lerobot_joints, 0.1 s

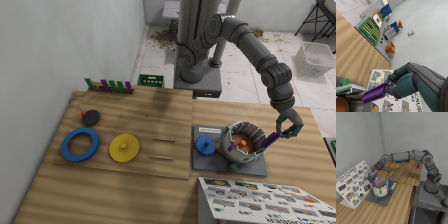R joints -42 22 -18 72 23 43 -49, 550 294 1081, 34 -8 -94, 49 86 11, 1, tips 12 32 104, 21 45 105, 6 46 105. Torso joints 479. Base. Camera 830 -87 1621, -53 -4 -85, -8 100 0
{"j1.pos": -41.8, "j2.pos": 22.0, "j3.pos": -18.5, "j4.pos": 71.8, "j5.pos": 22.9, "j6.pos": 42.6, "j7.pos": -49.1, "grip.pos": 1, "thumb_x.pos": 12.0, "thumb_y.pos": 32.2, "thumb_z.pos": 103.7, "index_x.pos": 20.7, "index_y.pos": 45.4, "index_z.pos": 105.4, "middle_x.pos": 5.7, "middle_y.pos": 45.8, "middle_z.pos": 104.7, "t1.pos": 479.3, "forward.pos": 0.0, "left.pos": 0.0, "turn_left.pos": 0.0}

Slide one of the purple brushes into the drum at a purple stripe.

{"j1.pos": -39.4, "j2.pos": 22.9, "j3.pos": -17.2, "j4.pos": 71.1, "j5.pos": 25.9, "j6.pos": 43.7, "j7.pos": -51.2, "grip.pos": 0, "thumb_x.pos": 13.6, "thumb_y.pos": 43.2, "thumb_z.pos": 99.7, "index_x.pos": 19.4, "index_y.pos": 40.8, "index_z.pos": 103.1, "middle_x.pos": 5.1, "middle_y.pos": 39.7, "middle_z.pos": 101.4, "t1.pos": 479.3, "forward.pos": 0.0, "left.pos": 0.0, "turn_left.pos": 0.0}
